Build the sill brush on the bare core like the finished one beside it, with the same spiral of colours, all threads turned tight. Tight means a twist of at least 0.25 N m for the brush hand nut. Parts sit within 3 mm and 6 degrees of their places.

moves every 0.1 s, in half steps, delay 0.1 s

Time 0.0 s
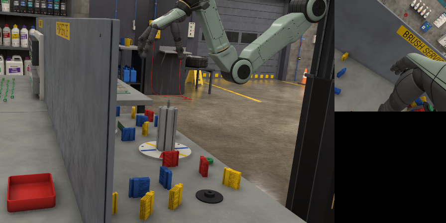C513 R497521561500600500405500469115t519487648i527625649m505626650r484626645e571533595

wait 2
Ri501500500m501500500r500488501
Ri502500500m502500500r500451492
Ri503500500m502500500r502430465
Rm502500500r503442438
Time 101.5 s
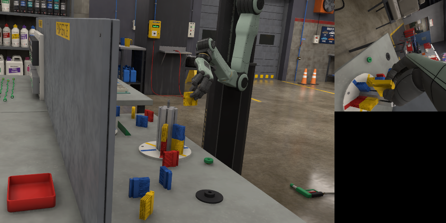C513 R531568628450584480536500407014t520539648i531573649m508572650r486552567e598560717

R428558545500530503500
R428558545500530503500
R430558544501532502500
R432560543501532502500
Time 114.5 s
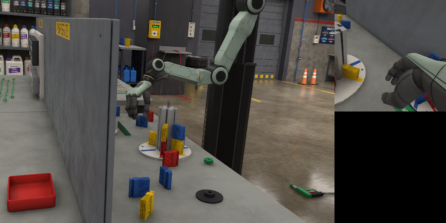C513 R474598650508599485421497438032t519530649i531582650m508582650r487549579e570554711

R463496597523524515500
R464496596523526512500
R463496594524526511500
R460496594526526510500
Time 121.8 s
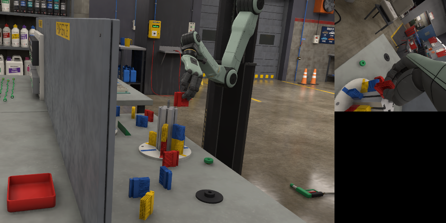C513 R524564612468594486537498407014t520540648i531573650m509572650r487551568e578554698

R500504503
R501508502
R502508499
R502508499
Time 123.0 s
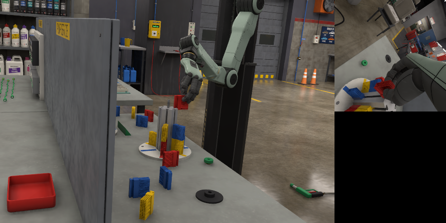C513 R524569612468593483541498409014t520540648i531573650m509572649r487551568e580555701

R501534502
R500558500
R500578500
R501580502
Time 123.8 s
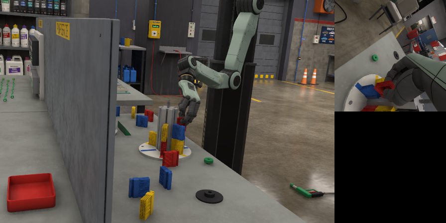C513 R524593612468593483541498409014t520540648i531573649m509572650r487551568e586557706

R501512502
hold
R500500500
R500500500
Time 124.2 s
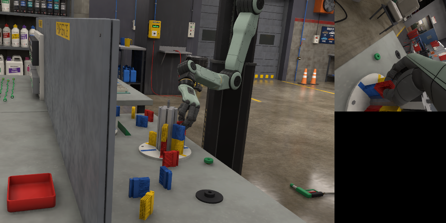C513 R524596612468593483541498409014t520540648i531573649m509572650r487551568e586557706

hold
Rt501513496i499494498m499493497r500501499
Rt500504499i500498499m500498499r500501500
Rt500499500i500501500m500501500r500499500
Rr500499501
Ri500501500m500501500
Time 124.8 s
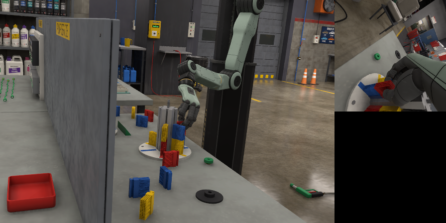C513 R524596612468593483541497409017t519538648i531575650m509574650r487551568e586557706

Rt500499500i500501500
R500496500i500501500m500501500
R500476500t500495500i500505500m500505500r500500501
R502454506t500493500i500506500m500507500r500498505
R516454533502504499500r500498507
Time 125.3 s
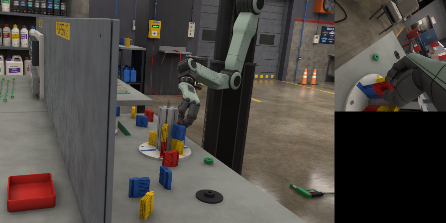C513 R524591613468593483541497409026t519534648i531579650m509579650r487550570e586557706

R525466562502510499500i500503500r500498507
R506482583500520500500r500500506
R475494590500528500500r500500504
R454504589502532499500
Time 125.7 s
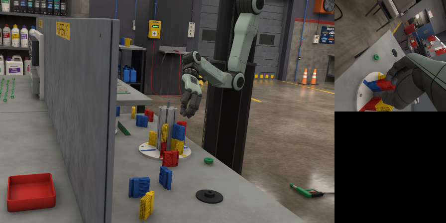C513 R525586627466593486531497405032t519531648i531582650m509582650r487548578e592559713

R441508586503534500500r500500501
R439510583503534500500
R439510583502534499500
R441510586503534500500
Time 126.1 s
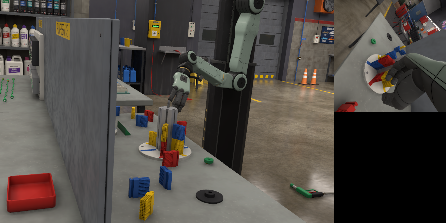C513 R511587648465594496503497400032t519531648i531582650m509582650r487548579e596560720

R445510588503534500500
R449510590503534500500
R452510590503534500500
R457512594503534500500
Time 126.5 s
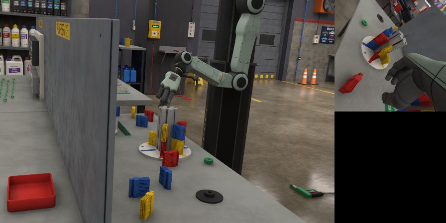C513 R500589668466594506478498402032t519531648i531582650m509582650r487548579e599560722

R463512597503534500500
R467512599503534500500
R470510599503534500500
R475512600503534500500
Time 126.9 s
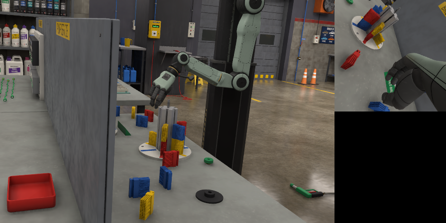C513 R492592689469594515454499411032t519531648i531582650m509582650r487548579e601561724

R478512600502534499500
R479514602502534499500
R481516600503534500500
R483522594503526500500
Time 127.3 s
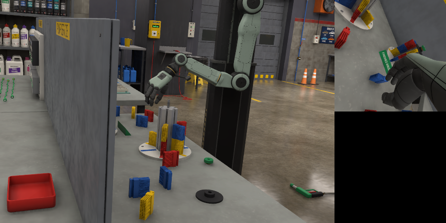C513 R488595712475594522434500425032t519531648i531582650m509582650r487548579e602561724

R484524582503518500500
R488528558501512502500
R494530533
R499522514
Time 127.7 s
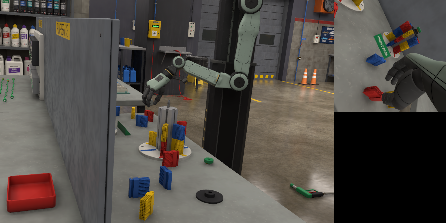C513 R486601725477594524427499432032t519530648i531582650m509582650r487548579e602561725

hold
hold
hold
R500516500
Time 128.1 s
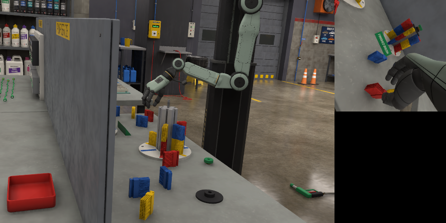C513 R486601725476594525427500432032t519530648i531582650m509582650r487548579e602561725

R502532499
R502542499
R500544500t500501500i499499500m499498500
R501538502t500504500i499496500m499494500
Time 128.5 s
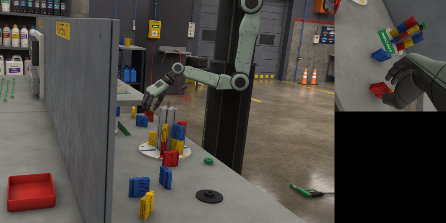C513 R486610725477594525427500432032t519531648i531582650m508581650r487548579e603561725

R501528502t500508500i500492500m500491500
R500514500t500510500i500490500m500490500
Rt500510500i500490500m500495499
R500500500t500498500i500496500m500499499
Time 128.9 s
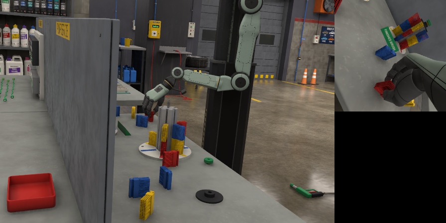C513 R486614725476594525427500432016t519538649i531573650m508573651r487548579e604561725

Rt501505498i499499499m500496498
Rt502513496i499496498m500492497r500500497
Rt503520494i499494498m499491497r500500496
R502496499t502518494i499493497
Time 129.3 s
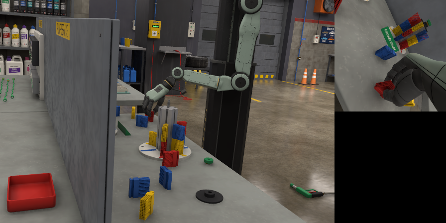C513 R486614725476594525427500432014t520539648i531573650m508572650r487549577e604561725

R504476489t502518494i499491497m499490496r500500497
R510456477t501517495r500500497
R522450448r500500497
R534452421502498499500r500501497
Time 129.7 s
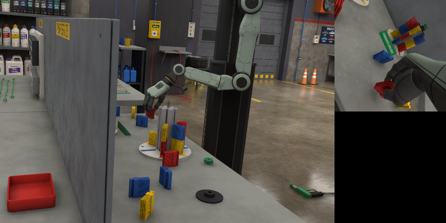C513 R487607721476594525427500432014t520539648i531573650m508572650r487549573e605561724

R538454410
R539456409499496498500r500501497
R540460406497496500500
R540462406r500501497
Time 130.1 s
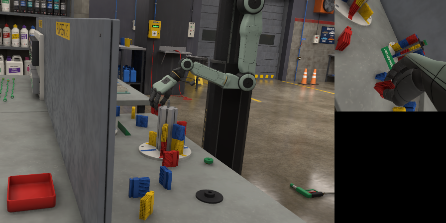C513 R497596699476594525428500430014t520539648i531572650m508571650r487550569e611560726

R541462405497496500500
R541462405
R540464406500496500500
R538464404
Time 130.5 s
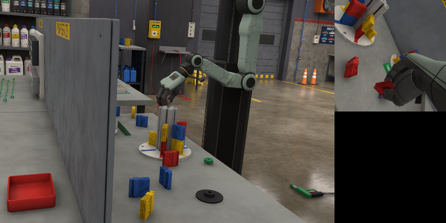C513 R505589681475594524430500429014t520539648i531572650m508571650r487551568e611560727

R538464404499496498500
R540464403
R538466404499496498500
R537464403
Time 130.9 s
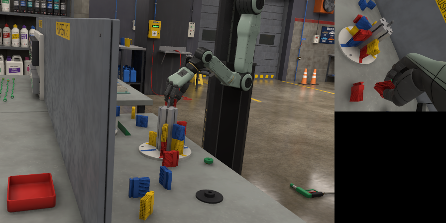C513 R514581659475594524431500427014t520539648i531572650m508571650r487551568e605561725

R537464403497496500500
R534464403
R532464402499496498500
R529464402
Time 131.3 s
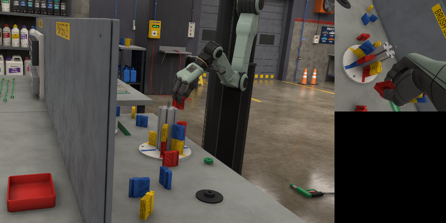C513 R523572635474594523433499426014t520539648i531572650m508571650r487551568e596559710

R525464400500496500500
R519464400
R508464398497496500500
R493468400
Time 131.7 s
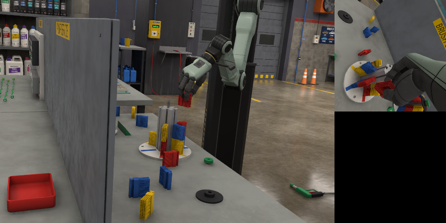C513 R527564613473594522435499424014t520539648i531572650m508571650r487551568e590554692

R476476406
R466488417500498500500
R472508443
R483522470497498500500
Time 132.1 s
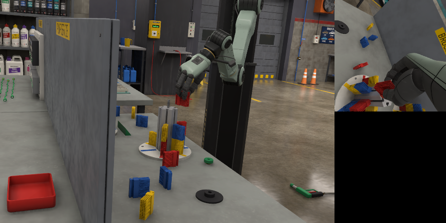C513 R522561596473594523436500424014t520539648i531572650m508571650r487551568e585548679

R492518491
R497506500
hold
hold
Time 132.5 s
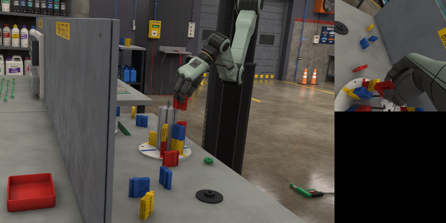C513 R521564594473594521436499423014t520539648i531572650m508571650r487551568e584547678

hold
hold
R501500502501496502500
R501502502503492503500
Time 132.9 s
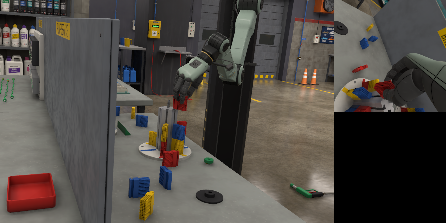C513 R521564594473594521437499422014t520539648i531572650m508571650r487551568e584547678

R503502500503490503500
R503502500501490502500
R501504502
R501506502
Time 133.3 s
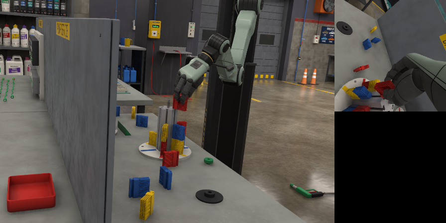C513 R521565594470593521442499419014t520539648i531572650m508571650r487551568e584548679

R500508500
R500508500
R500508500
R500508500
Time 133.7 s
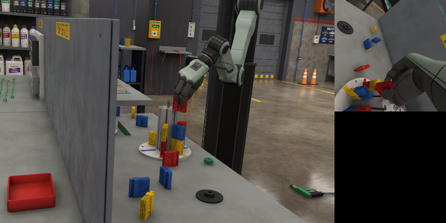C513 R521567594470593520442499419014t520539648i531572650m508571650r487551568e584548680

R500506500
Rt500518494i498491497m500491497r500501500
hold
hold
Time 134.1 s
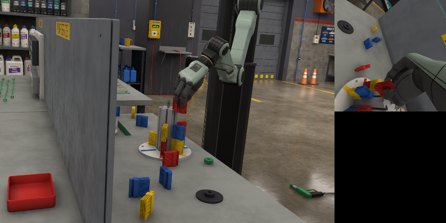C513 R521568594470593521442499419014t519539648i531572650m509572650r487551568e584548680

R501512502
R501528502
R500540500
R500542500
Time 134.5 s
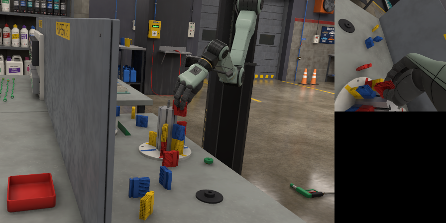C513 R521573594470593521442499419014t519539648i530572650m509572650r487552568e585549682

R500540500
R500534500
R501524502
R500512500
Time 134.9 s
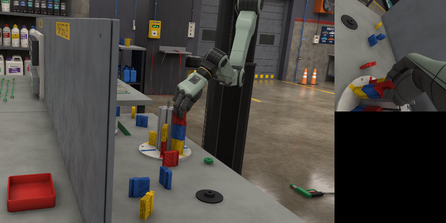C513 R521581594470593521442499419014t519539648i530572650m509572650r487552568e586551684

R500504500
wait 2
Rt501514496i499494498m499493497
Rt500505499i500498499m500498499
Rt500499500i500501500m500501500
hold
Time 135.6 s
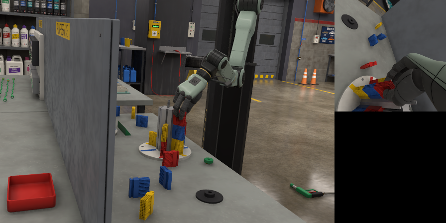C513 R521581594470593520442499419016t519537649i531573650m509573651r487552568e586551684

Rt500499500i500501500m500501500
Ri500501500m500501500
Rt500498500i500502500m500502500
hold
R500496500
R500474500t500496500i500504500m500506500r500498505
R498446504t501494500i500506500m500508499r500499506
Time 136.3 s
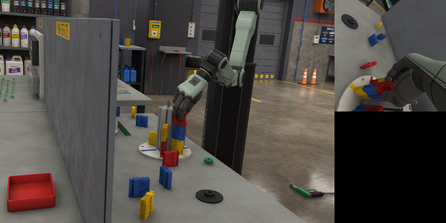C513 R521580594470593521442499419021t519535649i531576650m509575651r487551568e586550684

R488426520500502500500t501496500r500499506
R476420540500504500500r500499506
R459440564500508500500r500499505
R449466583502510499500t500498500i500502500m500501500r500499504
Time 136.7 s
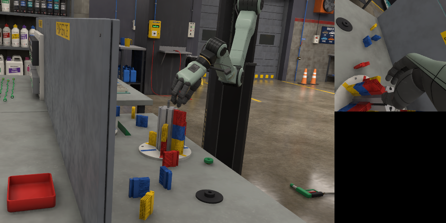C513 R517565600470593520440498420033t520530648i531582650m509583650r487549576e583550684

R443486592500512497500t500495500i500505500m500504500
R443496592500514497500t500492500i500509500m500508500
R445506594500516497500t500490500i500510500m500510500r500500501
R445510594499516498500t500489500i500511500m500511500
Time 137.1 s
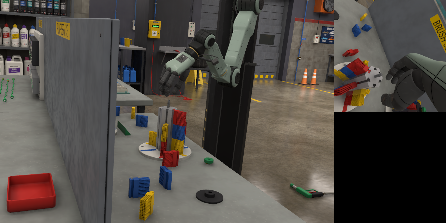C513 R505562620474594523433499426045t519524648i531589650m509589650r487549579e580552693

R445516594500516500500t500488500i500511500m499510500
R445518591500516500500t500488500i500511500m499511500
R444520589500514500500t500491500i500508500m500508500
R444520589500514500500
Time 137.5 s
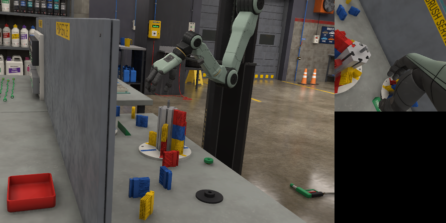C513 R493566641478594524425499434074t519510649i531603650m508603650r487549580e579555701

R447524590499514498500
R445524591499516498500
R445526591500516500500
R447526590500514500500
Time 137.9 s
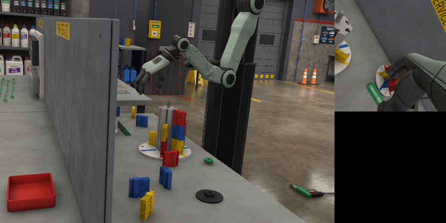C513 R480571661482595525418500443079t519507649i531605650m508605650r487549580e577556708

R448528588500514500500
R447528590500516500500
R447528590500514500500
R447528590500514500500
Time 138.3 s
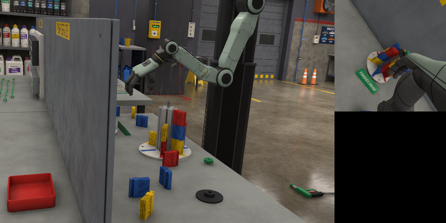C513 R470576678486595526412500452079t519507649i531605650m508605650r487549580e575556712

R447528590497514500500
R445528588497514500500
R445528588498516501500
R447528590498516501500
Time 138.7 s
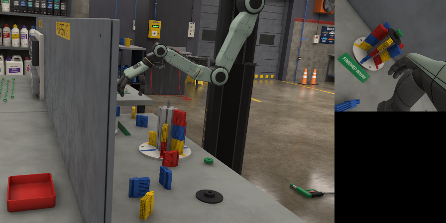C513 R458583698490596526408500461079t519507649i531605650m508605650r487549580e570554717

R447530590500514500500
R447532587500514500500
R447532587498514501500
R447532587498512501500
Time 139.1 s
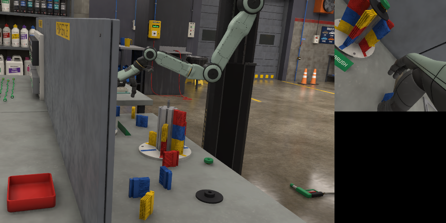C513 R445591721494597525404501473079t519507649i531605650m508605650r487549580e560550723

R450532582500510503500
R455534572500506503500
R469534551501504502500
R481528531
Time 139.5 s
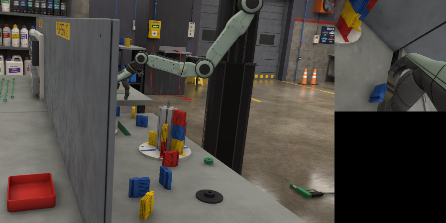C513 R435598738495597525402500480079t519507649i531605650m508605650r487549580e551546729

R492516512
hold
hold
hold
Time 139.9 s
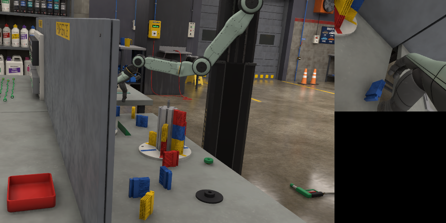C513 R433601741495597525402500480079t519507649i531605650m508605650r487549580e550545729

R500516497
R500534497
R502544499
R502544499t500504500i500498500m500498500
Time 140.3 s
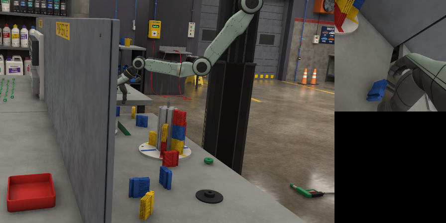C513 R433606740495597526402500480079t519507649i531605650m508605650r487549580e550545729

R502536499t500507500i500494500m500495500
R500526500t500510500i500491500m500492500
R500514500t500511500i500489500m500490500
Rt500511500i500489500m500489500
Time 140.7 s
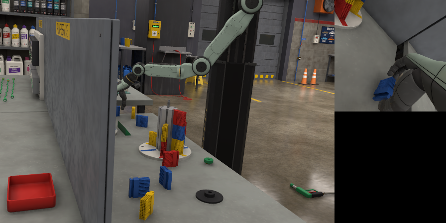C513 R433614740495597526402500480064t519515649i531598650m508599650r487549580e550544729

Rt500504500i500499500m500493500
Rt501505500i500499500m500499500r500500499
Rt501513498i499496499m500497498r500500496
Rt501519497i499492499m499494498
